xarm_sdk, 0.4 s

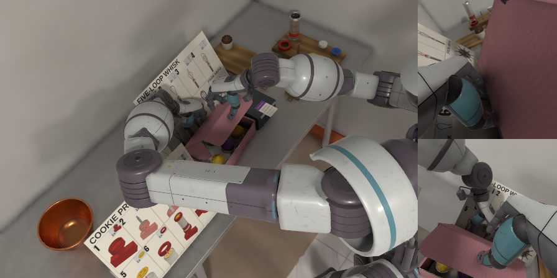R 605 229 1040, -1 19 -98, 84 53 9, 29, tips 21 24 154, 22 93 155, 9 54 93. L 707 297 867, -15 -3 -99, -52 85 5, 29, tips 21 -24 153, 22 -92 154, 9 -54 93. Base. Camera -251 564 2159, 56 -18 -81, -43 -90 -10
right.set_servo_cartesian([604.7, 229.3, 1040.3, 174.5, -9.5, 122.9])
right.set_gripper_position(210)
right.move_thumb(21.4, 23.6, 153.7)
right.move_index(21.7, 92.6, 154.8)
right.move_middle(8.8, 54.4, 93.0)
left.set_servo_cartesian([706.9, 297.0, 867.3, 177.1, -8.4, -148.2])
left.set_gripper_position(208)
left.move_thumb(21.1, -23.8, 153.3)
left.move_index(21.8, -92.0, 154.3)
left.move_middle(8.7, -54.5, 93.1)
base.move(0.0, 0.0, 0.0)

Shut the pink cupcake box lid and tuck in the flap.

right.set_servo_cartesian([598.3, 225.8, 996.9, 173.2, -9.7, 123.2])
right.move_thumb(21.3, 23.5, 152.7)
right.move_middle(8.8, 53.9, 92.6)
left.set_servo_cartesian([706.8, 296.4, 868.0, 177.1, -8.3, -148.2])
left.set_gripper_position(205)
left.move_thumb(21.8, -24.3, 153.3)
left.move_index(21.8, -91.3, 154.3)
left.move_middle(8.6, -54.5, 93.2)
base.move(-0.2, -0.1, 0.0)
